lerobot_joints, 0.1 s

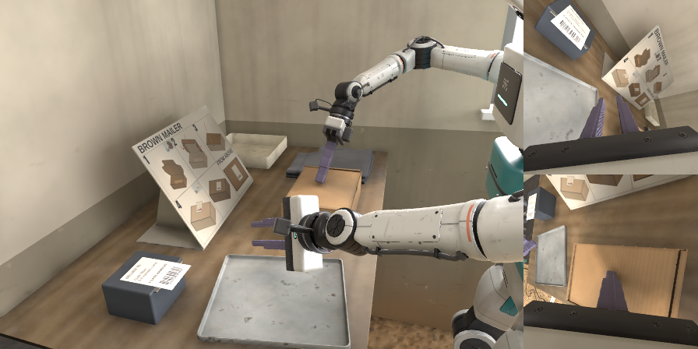R joints 99 36 -112 92 -71 43 49, 544 -57 94, 19 50 -85, 2 -86 -50, 0. L joints 92 75 -118 104 -133 0 109, 593 296 115, 78 -46 -43, 19 -48 86, 26. Torso joints 385. Base. Camera 328 921 537, 34 -85 -39, -93 -36 -5
{"right_j1.pos": 99.3, "right_j2.pos": 35.8, "right_j3.pos": -111.5, "right_j4.pos": 92.3, "right_j5.pos": -71.3, "right_j6.pos": 43.0, "right_j7.pos": 49.4, "right_grip.pos": 0, "left_j1.pos": 92.4, "left_j2.pos": 74.6, "left_j3.pos": -118.1, "left_j4.pos": 104.1, "left_j5.pos": -133.2, "left_j6.pos": 0.2, "left_j7.pos": 108.7, "left_grip.pos": 20, "t1.pos": 385.1, "forward.pos": 0.0, "left.pos": 0.0, "turn_left.pos": 0.0}

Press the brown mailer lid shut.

{"right_j1.pos": 98.9, "right_j2.pos": 35.5, "right_j3.pos": -111.8, "right_j4.pos": 91.9, "right_j5.pos": -71.7, "right_j6.pos": 42.6, "right_j7.pos": 49.5, "right_grip.pos": 0, "left_j1.pos": 79.7, "left_j2.pos": 74.8, "left_j3.pos": -108.1, "left_j4.pos": 95.8, "left_j5.pos": -128.5, "left_j6.pos": -9.3, "left_j7.pos": 107.4, "left_grip.pos": 20, "t1.pos": 384.8, "forward.pos": -0.1, "left.pos": 0.0, "turn_left.pos": 0.0}
